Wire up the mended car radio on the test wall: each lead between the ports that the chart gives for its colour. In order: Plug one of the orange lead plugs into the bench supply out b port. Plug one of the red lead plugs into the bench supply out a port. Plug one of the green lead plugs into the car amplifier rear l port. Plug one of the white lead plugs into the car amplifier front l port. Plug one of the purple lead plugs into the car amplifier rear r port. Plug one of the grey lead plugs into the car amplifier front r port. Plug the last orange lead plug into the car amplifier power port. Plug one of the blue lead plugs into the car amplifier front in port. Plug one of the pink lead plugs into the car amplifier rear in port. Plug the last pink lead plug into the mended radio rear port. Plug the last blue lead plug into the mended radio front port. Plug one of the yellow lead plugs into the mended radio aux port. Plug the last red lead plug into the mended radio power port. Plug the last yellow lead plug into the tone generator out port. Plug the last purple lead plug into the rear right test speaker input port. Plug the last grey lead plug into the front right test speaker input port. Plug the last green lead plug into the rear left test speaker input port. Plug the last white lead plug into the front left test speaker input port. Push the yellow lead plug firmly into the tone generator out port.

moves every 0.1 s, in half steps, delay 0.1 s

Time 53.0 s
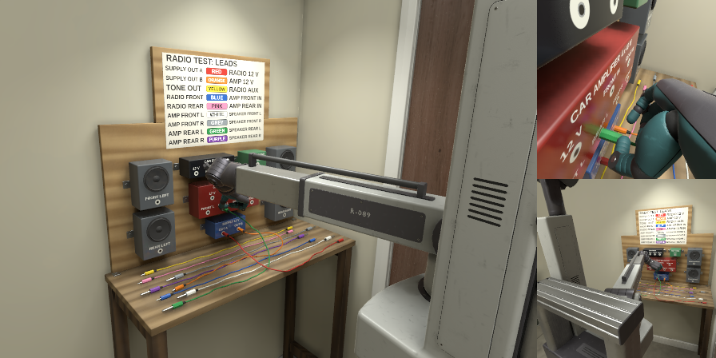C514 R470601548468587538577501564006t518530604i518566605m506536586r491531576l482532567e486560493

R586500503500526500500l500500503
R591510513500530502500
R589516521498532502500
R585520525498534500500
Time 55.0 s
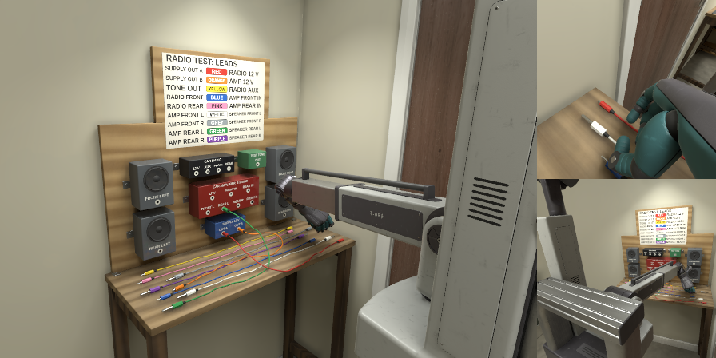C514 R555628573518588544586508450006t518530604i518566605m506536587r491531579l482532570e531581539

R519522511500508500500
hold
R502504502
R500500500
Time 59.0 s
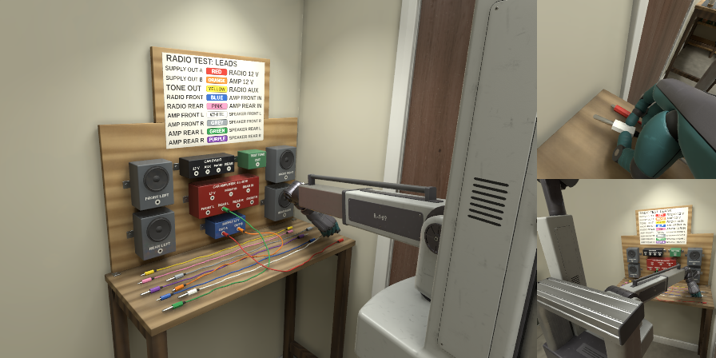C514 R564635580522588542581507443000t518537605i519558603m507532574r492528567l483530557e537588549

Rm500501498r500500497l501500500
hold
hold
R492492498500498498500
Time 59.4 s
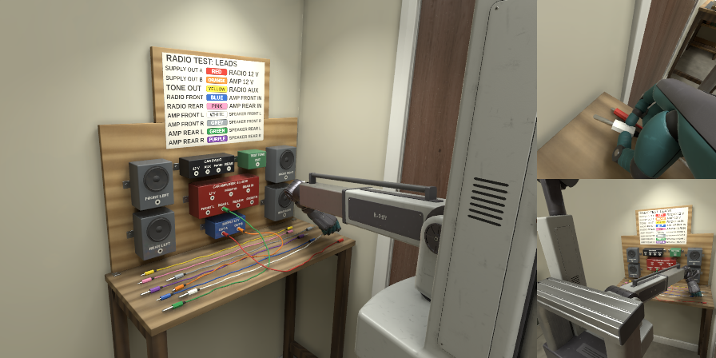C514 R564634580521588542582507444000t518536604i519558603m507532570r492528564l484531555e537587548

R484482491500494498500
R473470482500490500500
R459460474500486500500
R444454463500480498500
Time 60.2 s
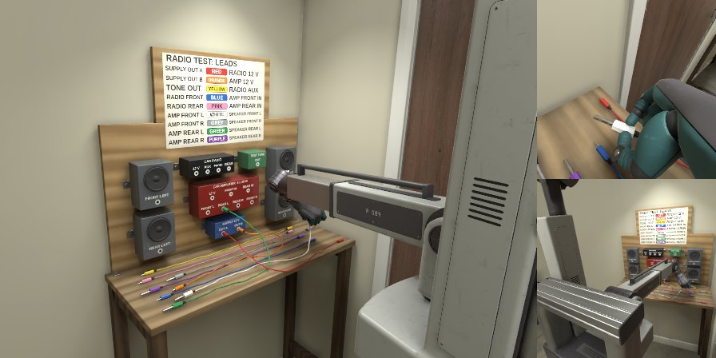C514 R544619567511587548594506467000t518536604i519558603m507532570r492528564l484531555e525575530

R426464454500466498500t502514491i503487491l500500501
R426466456500466498500t502515490i502486491
R428468458500466498500
R428470458500466498500t502514491i503487491
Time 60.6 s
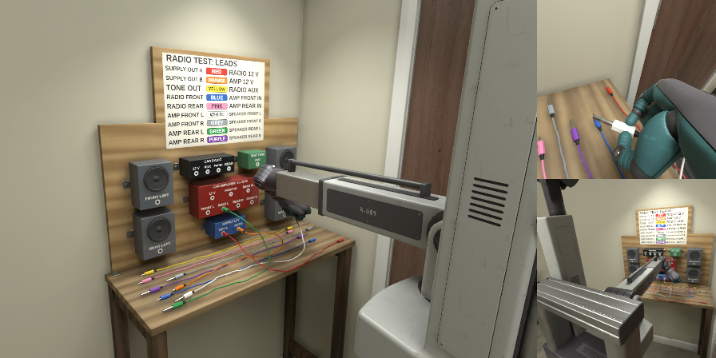C514 R527611557500587549600504492000t518536604i520558603m507532569r492528564l483531556e515568513

R428472460500466500500i502486491
R428472460500464500500
R428474460502464498500t502515490
R426476462502464498500t503518488i504484488
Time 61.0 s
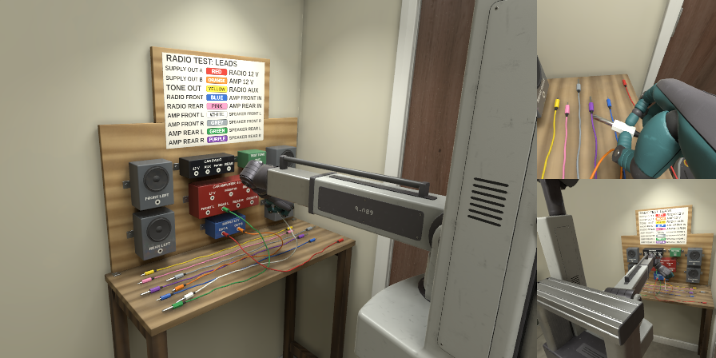C514 R508603546487587548598502522000t518536604i519558603m507532569r492528564l483531556e506562495

R424478462500466500500t503520486i504482486
R422480462500466500500t504523483i505480483
R418484463500466498500i505480484
R416490465500466498500
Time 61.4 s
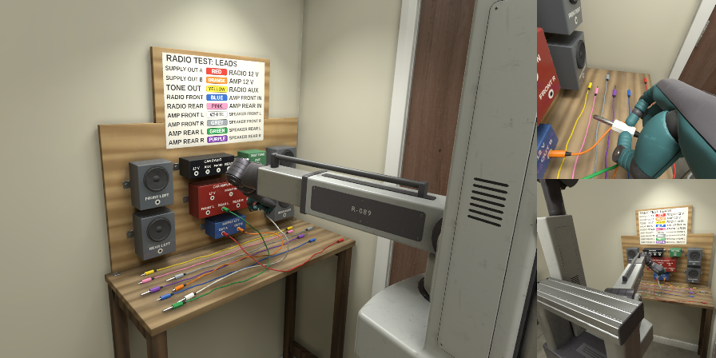C514 R492599538478587544590501544000t518536604i519557602m507532569r492528564l483531556e500559486

R414496467500468500500t504525480i505479482
R413506473500472500500t504528477i506477479
R417516483500474500500
R428526492500478500500
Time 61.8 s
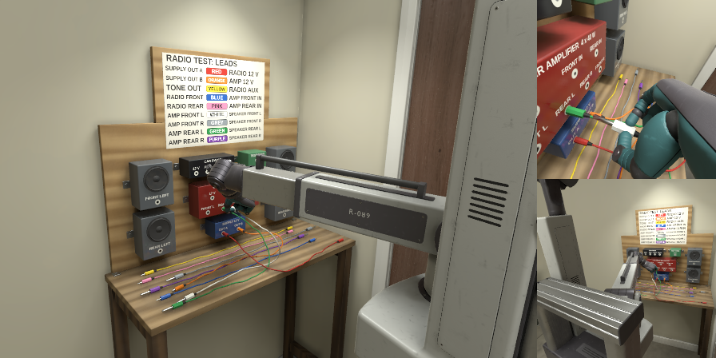C514 R470600530469587538576499565000t518537605i519557602m507532569r492528564l483531556e487560477

R442530499500482500500t505527477
R464528506500488502500
R479522509500494502500
Rt504526478i505478480
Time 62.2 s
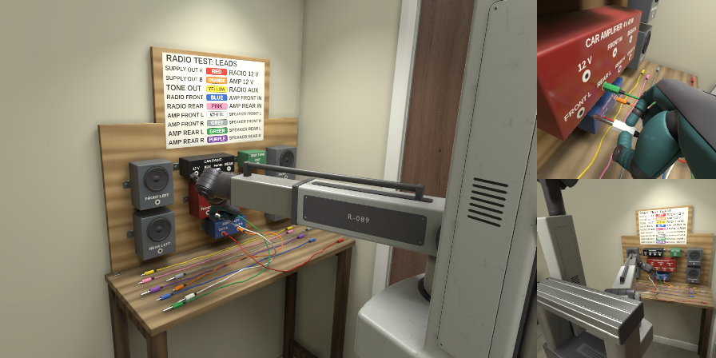C514 R460606530465587535570499572000t518537605i519557602m507532569r492528564l483531556e482564477

R500502502t504522483i505481485r500500497l501500500
R502500502t503518487i504484488m500499499l500500499
Rt502514491i502487492
Rt502513491i503488493
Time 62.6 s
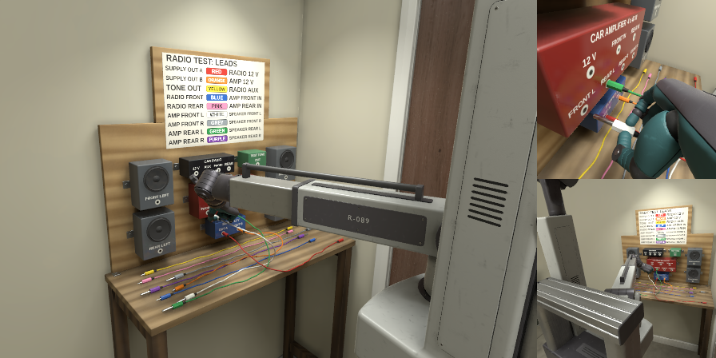C514 R460606531465587535570499572000t518537605i519557602m507531568r492528563l483531554e482565477

Rm500501501r500501499l501500502
hold
R504498504
hold
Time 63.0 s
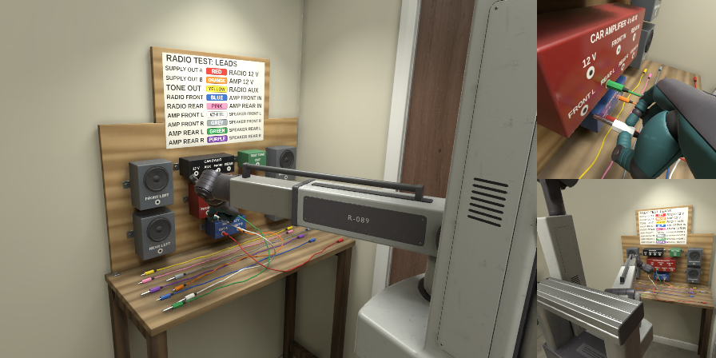C514 R460606531465587535570499572000t518536605i519558603m507532569r492529563l483531555e482565477

R502500502
hold
hold
R498498506496500498500
R491496510494500496500
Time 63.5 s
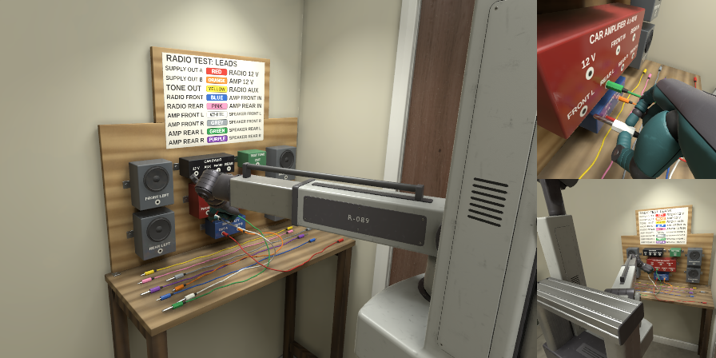C514 R460606531466588534570500572000t519536605i519558603m507532569r492529563l483531555e481564478

R489496511494502496500
R489498513496502496500
R491498512
R496500508
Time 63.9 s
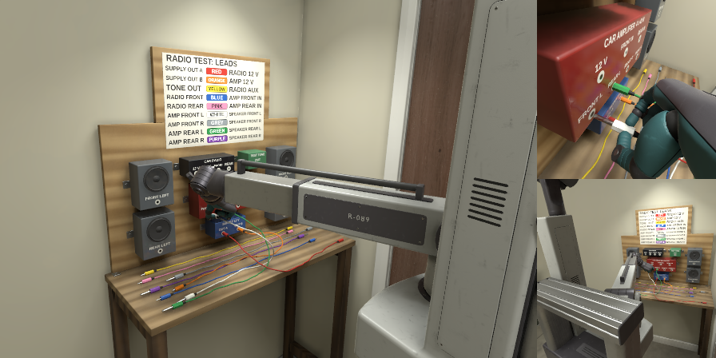C514 R457606533468589532570500571000t519536605i519558603m507532569r492529563l483531555e478563481

hold
hold
hold
R500500504
R498500506
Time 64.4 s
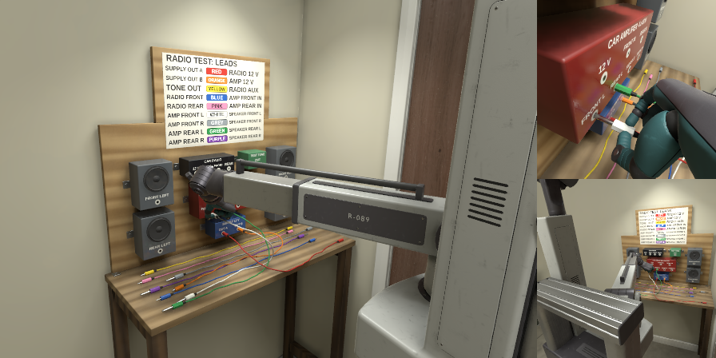C514 R457606534468589532570499571000t519536605i519558603m507532569r492529563l483531555e477563482

R493500510498500500500
R491502514t501513492i503487491r500500499l500500502
R489502515
R489500515
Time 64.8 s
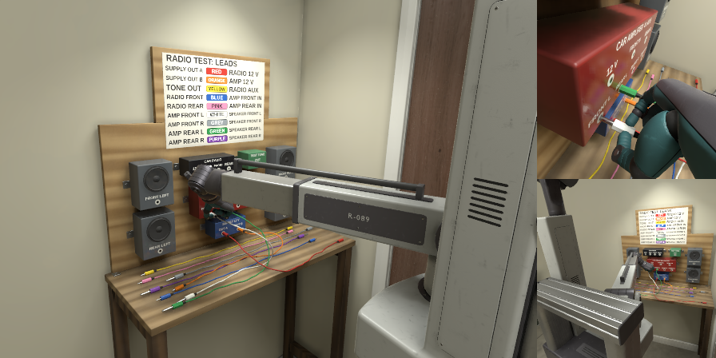C514 R456606535469590531570500571000t518536605i519558603m507532569r492529563l483531556e475563483

R485502517t503516490i504485489
R485502517t503519487i504483486
R485502519t504522485i505481484
R481504521t505524483i505480483
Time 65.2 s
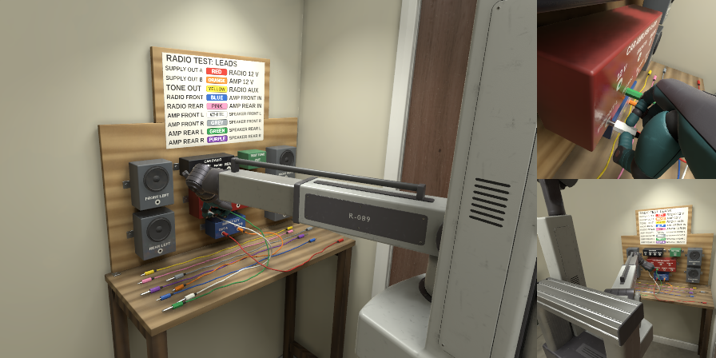C514 R454606537469590531570500571000t516536604i519557602m507532569r492529563l483531556e473563486

R481504521t505526479i505478482
R487502517t506527477i506477480
R489500513
Rt506527477
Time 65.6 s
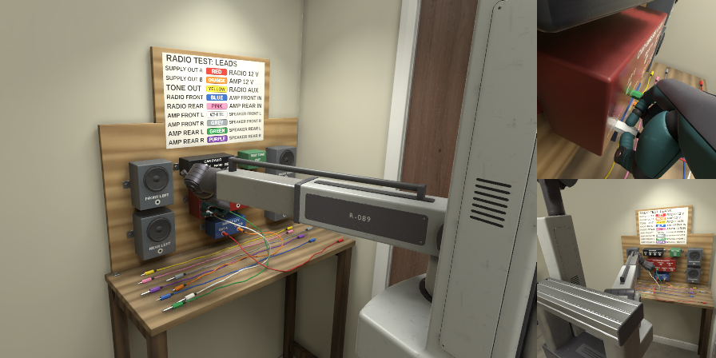C514 R452606539468590531571500571000t516537604i519558602m507532569r492529563l483531556e471563488

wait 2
R493500510
R498500506
R500502504
R502500500t505522483i505481485
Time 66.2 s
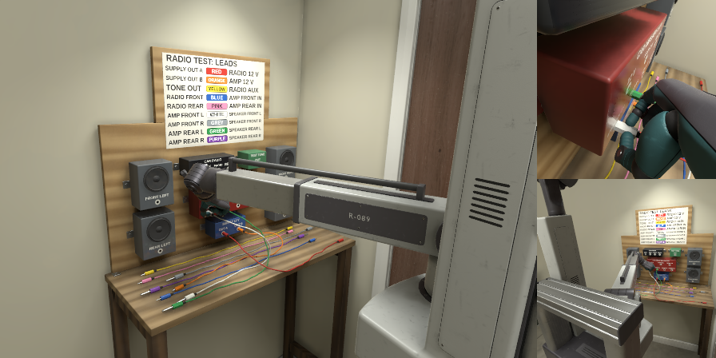C514 R452606539468589532571500571000t516537604i519558602m507532569r492529563l483531556e471563487

Rt501508495i501493496r500500499l500500501
Rt499500500i500501500r500500501l501500500
Rt499499499r499500500l501500500
Rr500500499l501500500
Rt500499499i500501500r500500499l499500500
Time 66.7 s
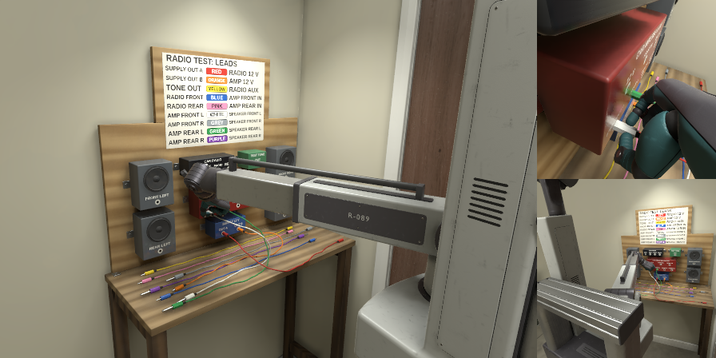C514 R452606539469590531570500571000t515535605i519560603m507532569r492529564l483531556e472563487

Rt500497500i500502500l499500500
Rt500494500i499505501m500500504r500500503l500499504
Rt501494500i498506502m500501507r499501506l500500505
Rt502498499i499504502m500502513l500500506
Ri500501501r499502509l501500506
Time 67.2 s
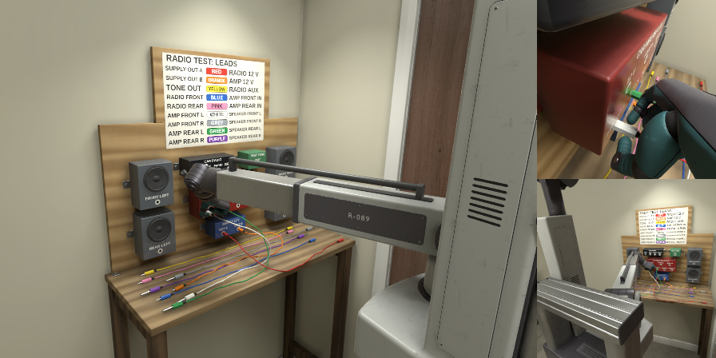C514 R452606539469590531570500571004t516530605i518564604m507532573r492529567l482530559e472563487

R502496500m500502506l500501508
R506490496i500499500m499502504r500501507l500501505
R511482491500498500500r500501503l500502505
R513476485500494500500t500498500i500502500m500501503r500501502
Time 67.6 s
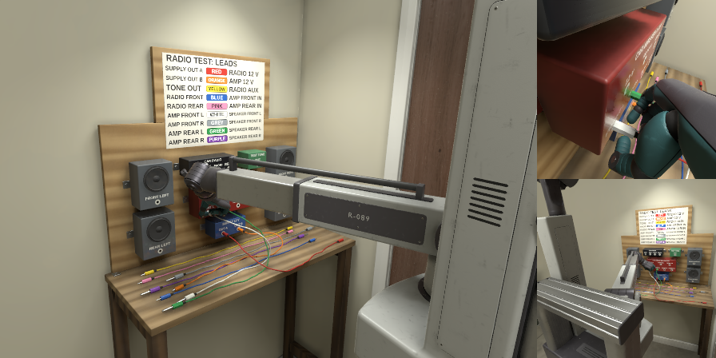C514 R453604538468590531570500571005t518530604i518565605m506535584r492531577l482531567e473561486

R512474473500486500500t500497500i500503500m500501502l500501503
R510478462500478500500
R506486456498472500500i499501500
R499496452498466500500
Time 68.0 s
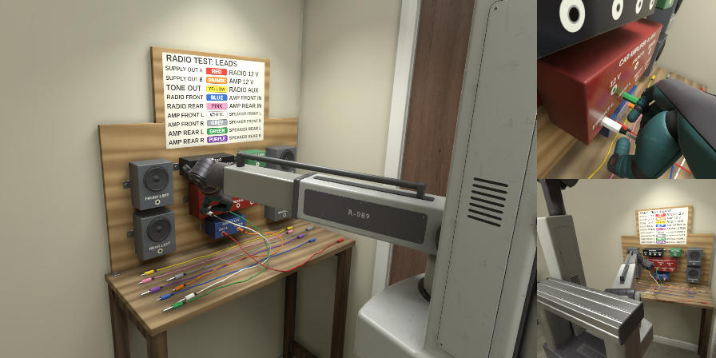C514 R455600532466590528562500578009t518528604i518568605m506536586r491532578l482532570e478558481

R490504455498464500500
R486510461498464498500
R484512465498464498500
R482514467498464500500
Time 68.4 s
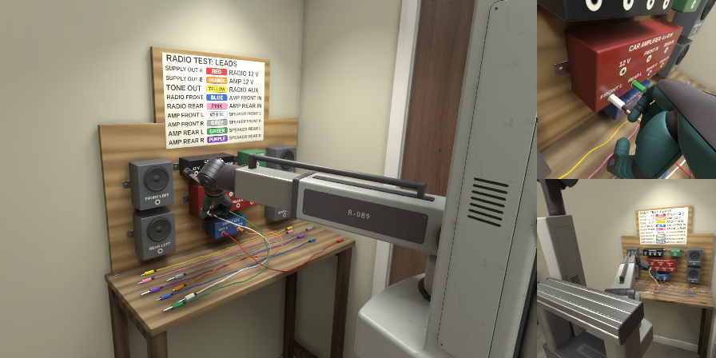C514 R452600522461590517539500592010t518527604i517568605m506536586r492532578l482532570e486558473

R482516469498464500500
R481514473498464500500
R481514475498464500500
R481516475498464500500
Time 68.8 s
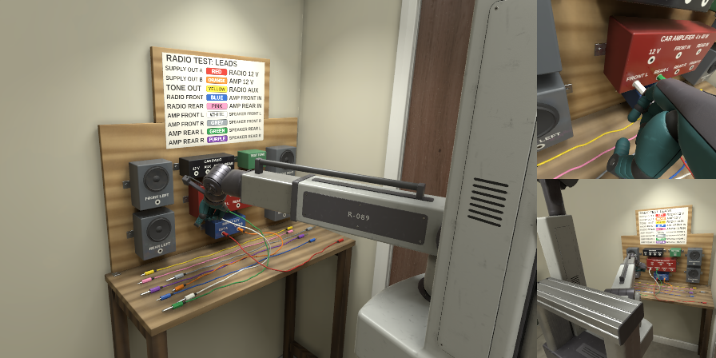C514 R447604513459591503509501600010t518527604i517568605m506536586r492532578l482532570e491561470

R483516477498466500500
R483518477498464500500
R481518477498464500500
R479516479498464500500
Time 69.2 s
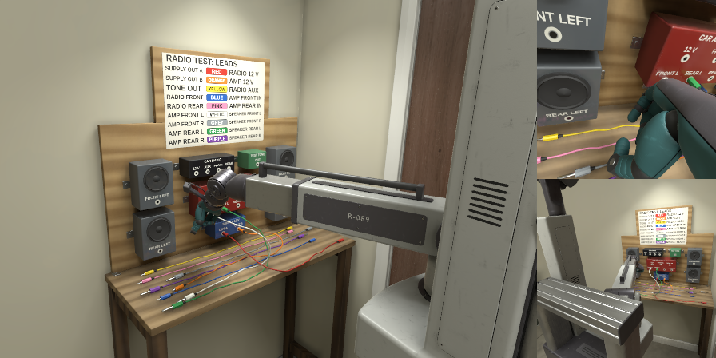C514 R443608507460591491482502598010t518527604i517568605m506536586r492532578l482532570e493564471

R481516479498464500500
R481518479498464500500
R479520479498464500500
R479520479498464498500
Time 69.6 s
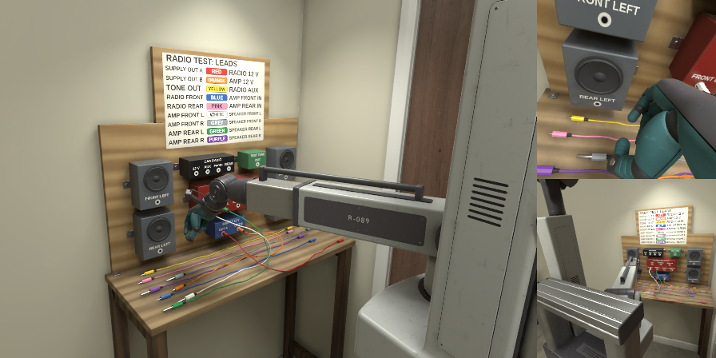C514 R439611502464591481459503591010t518527604i517568605m506536586r492532578l482532570e493566473

R479520479498464498500
R479522479498464500500
R479522481498464500500
R477524479498464500500
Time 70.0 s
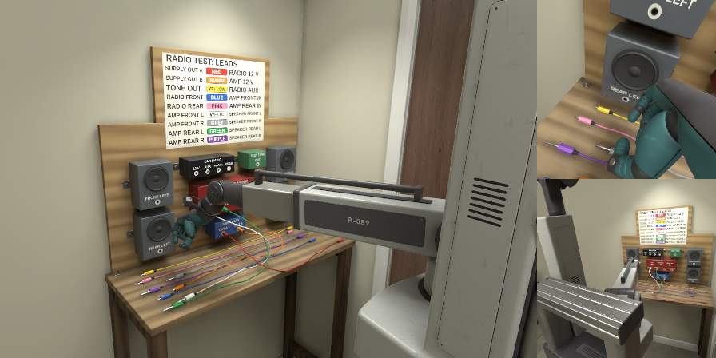C514 R434616496472592471435504576010t518527604i517568605m506536586r492532578l482532570e490570477

R475526479498466498500
R475528479498464498500
R475532477498464500500
R473536475498466500500
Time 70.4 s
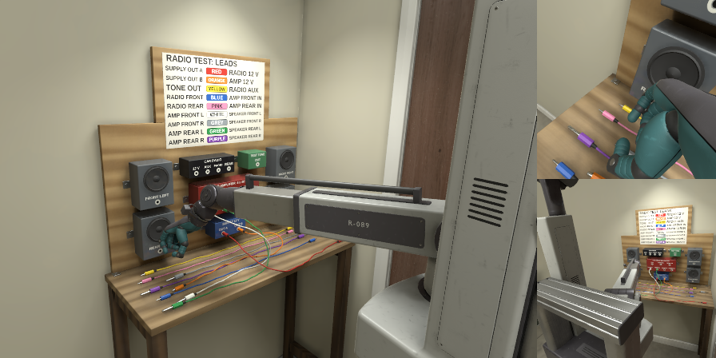C514 R428623490484592464415506552010t518527604i517568605m506536586r492532578l482532570e482576482

R475538479498468500500
R479534483498472500500
R487528487498482500500
R492520494498490500500
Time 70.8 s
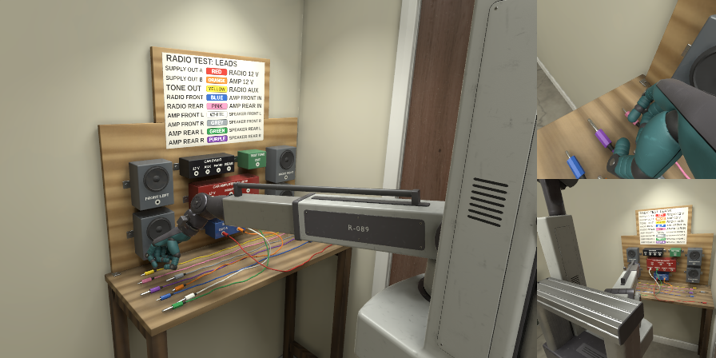C514 R423631485493591460405506532010t518527604i517568605m506536586r492532578l482532570e475583485

R498510498500494500500
R500502500
hold
hold
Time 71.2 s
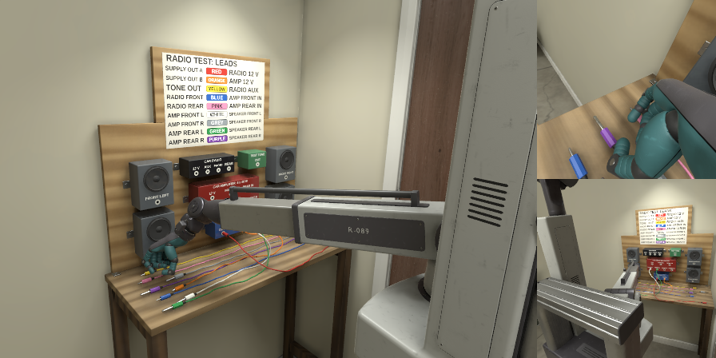C514 R422633484494591460404506528010t518527604i517568605m506536586r492532578l482532570e474584485

R500504498498508500500t500501500i500499500
R500512494498516500500t500502499i500497499r500499499
R501520488500524500500t501509497i502491496m500499497r500499496l501500498
R501526486500530498500t500501500i500499500m500500501r500500499l500500501
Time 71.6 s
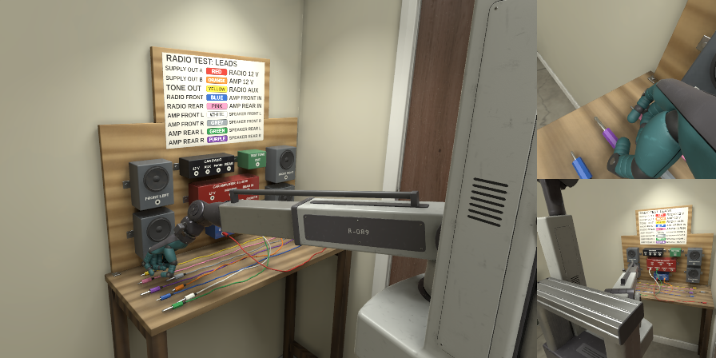C514 R422636482490591460408507539005t518530603i518565604m506536586r492531578l482532570e475586481

R501528486500530498500t500499501m500500501l500500501
R499530488500524500500r500500501
R500530494500514500500
R500526500
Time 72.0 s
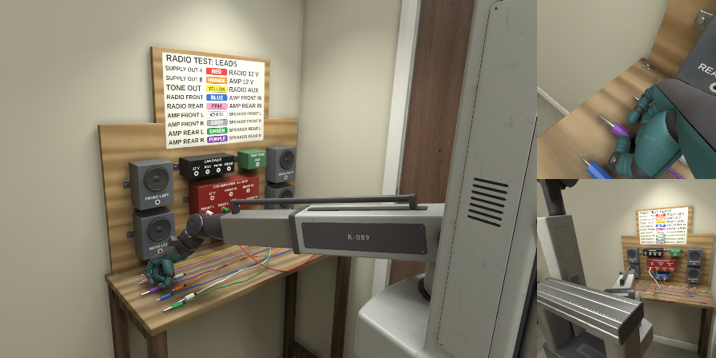C514 R422643479484591462417508555006t518530604i518566605m506536587r492531578l482532570e477592473

R500516502
R502510502
R502508500500500500500
Ri499502502
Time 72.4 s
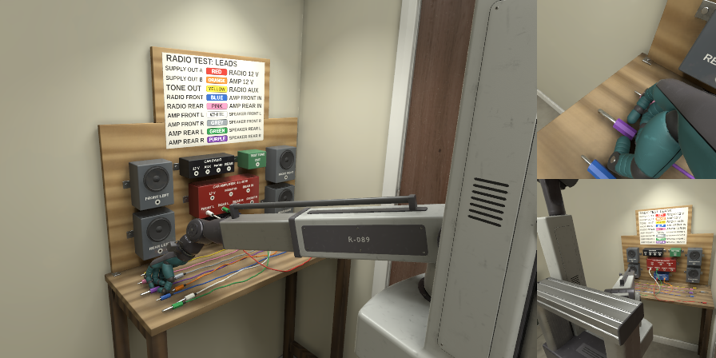C514 R421644480483591463417507555006t518529604i518565603m506536587r492531578l482532570e476593473

Rt500503500i500498501
Rt500505500i500497501
hold
Rt500503500i500497501
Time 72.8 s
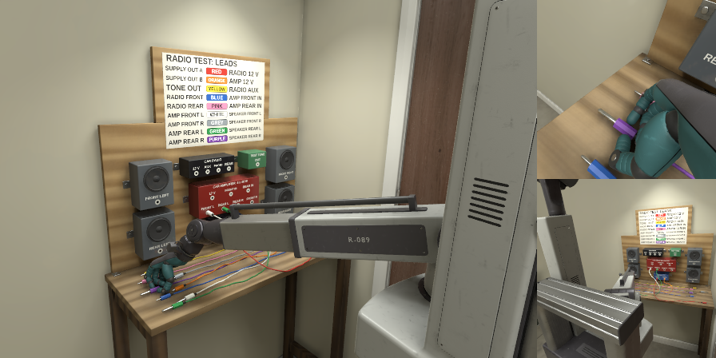C514 R421645480483591463417507555001t518533604i519562603m506536587r492531578l482532570e476594473

Ri500497501
Rt500502498i500497499r500500499
Rt502514491i503487492m500499497r500499496l501500497
Rt503524483i505479484m500498496l502499496
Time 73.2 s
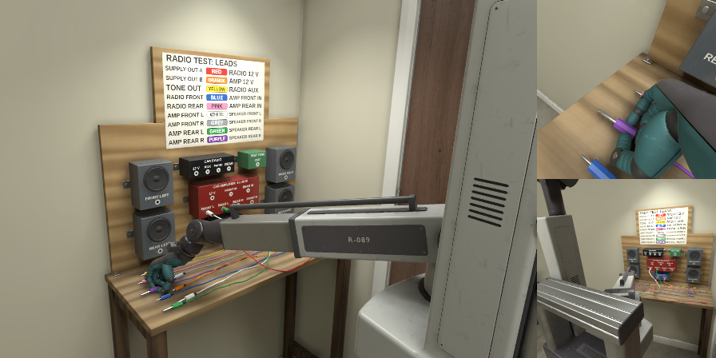C514 R421645479483591463417507555000t518535603i519559602m506536586r492531577l482532570e476594473

R502500502t504526482i506478482m500498496r500499496
R502494502t504527482i506477482m500498496r500499496l502500496
R502488502i505478483m500498496r500499496l502499496
R502482500t503523484i504482487m500499496r500499496l501499496
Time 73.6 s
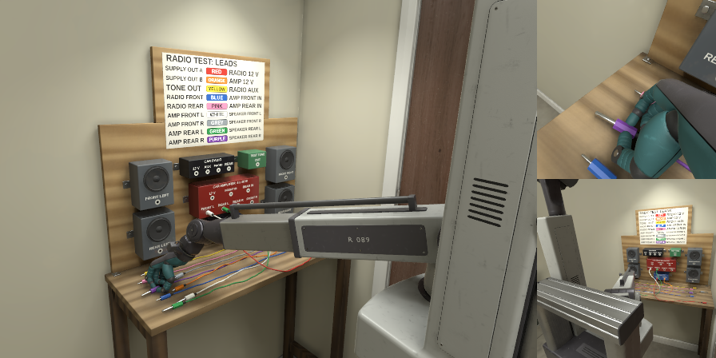C514 R422644480483591462417507555000t518536604i519557602m506533581r492530573l483531564e477593473

R502474500t502520486i503485490m500499496r500499496l501499496
R502466498t502515489i502488493m500499496r500499496l501499496
R504464498t502514490i502489493m500499496r500499496
R504468498m501499496r500499496l500500498
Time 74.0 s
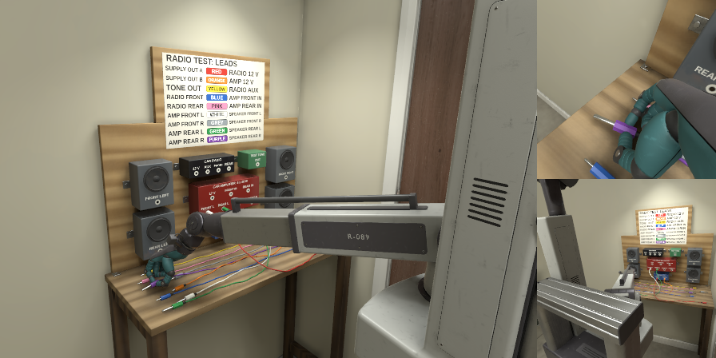C514 R422638479483591462417507555000t517537604i520558603m506532576r492529569l484529559e477589473

R504478498
R502490500m500500497r500500496l500501500
hold
Rt503513491m500501498l500501500
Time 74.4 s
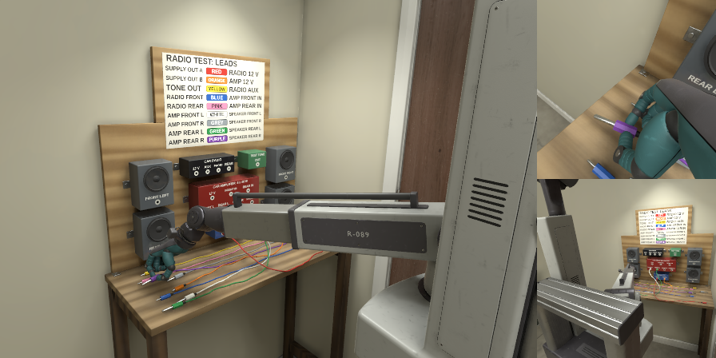C514 R422634478483591462417507555000t517537604i519559603m507532572r492528565l483530557e478585472

hold
hold
hold
hold
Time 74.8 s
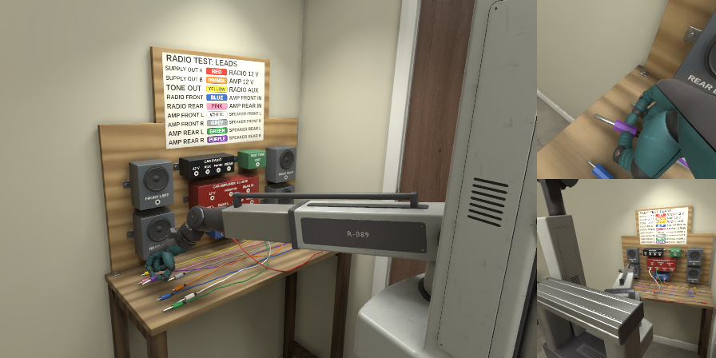C514 R422634478483591462417507555000t517537604i519559603m507532571r492528565l483531557e478585472

hold
hold
R502496502
R504486504500504500500
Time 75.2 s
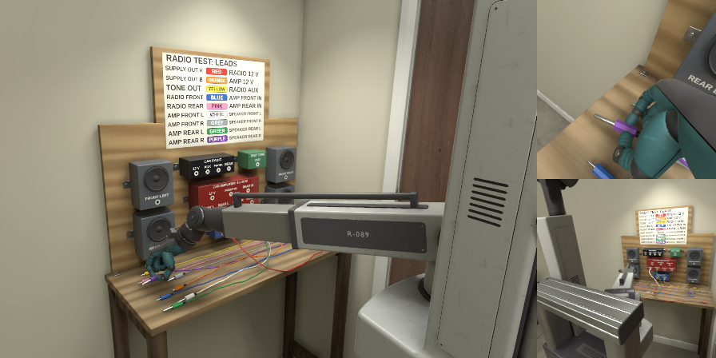C514 R422634478483591462417507555000t517537604i519559603m507532571r492528565l483531557e478585472

R508474508500508500500
R517458515500514500500
R527442521502522502500
R536434530502528502500
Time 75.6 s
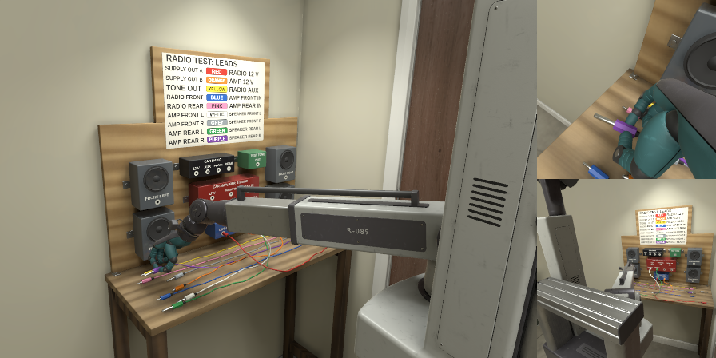C514 R425627481480591464422507562000t517537604i519559603m507532571r492528565l483531557e480580472

R544434538502532502500t504515491i503486491m500500499r499501498
R550440545502536502500t504518488i503484488
R554448547502538500500t504521486i504481486
R552458545502536500500t504523483i505479483
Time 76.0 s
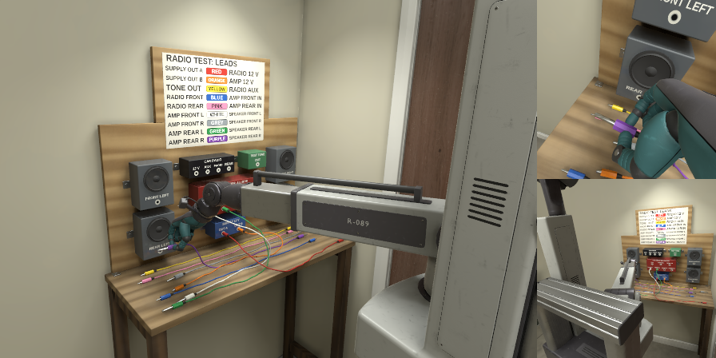C514 R436612491469591473443505582000t518537604i519558603m507532570r492529564l483531557e492566470

R550464545502536502500t504525480i505478481
R550468545502538502500t505528477i506476478
R550472545502538500500
R550476547502538500500
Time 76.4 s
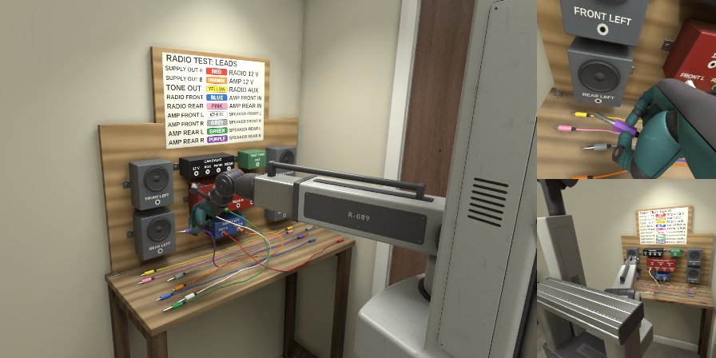C514 R447604500461591484468503595000t518537605i519557602m507532570r492529564l483531557e499560469

R548478547502538500500t505528476i506478480
R548480547502536500500
R548482547502536500500
R548484547502538502500
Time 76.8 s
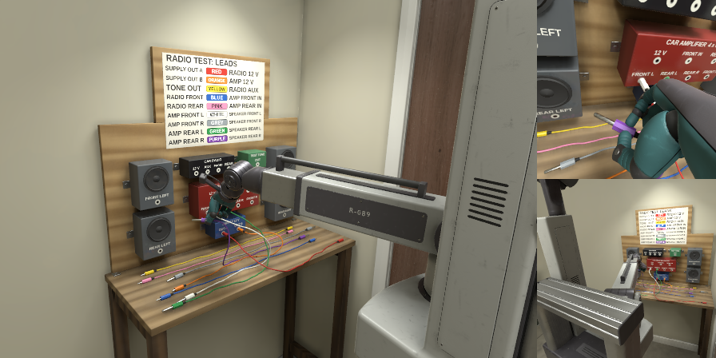C514 R456600510458591495493502600000t518537605i519557602m507532570r492529564l483531557e503558470

R545486549502538502500
R547488551502538500500
R547492553502538500500
R549494557502538500500
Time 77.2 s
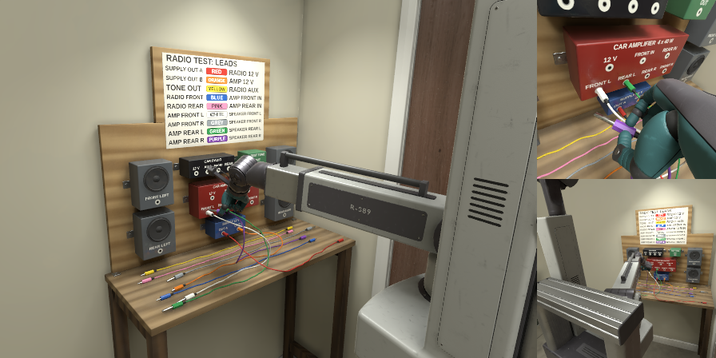C514 R468596522457590511525501597000t518537605i519557602m507532570r492529564l483531557e506555473

R549498559502538500500
R549502563502538500500
R548510567502538500500
R542522570500536500500
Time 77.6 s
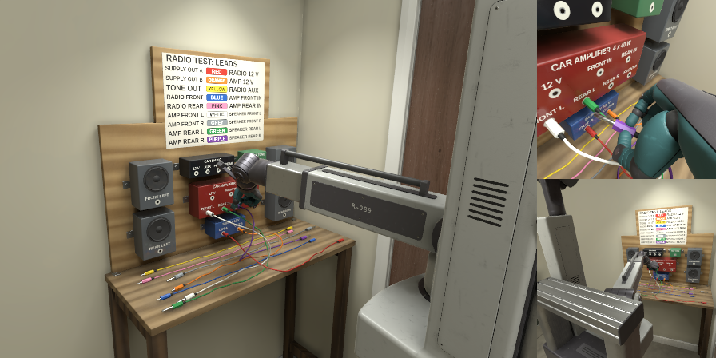C514 R479596536461589524552500586000t518537605i519557602m507532570r492529564l483531557e506556482

R534532574500534500500
R524538567502530500500
R513542557502526500500
R504534538502518500500
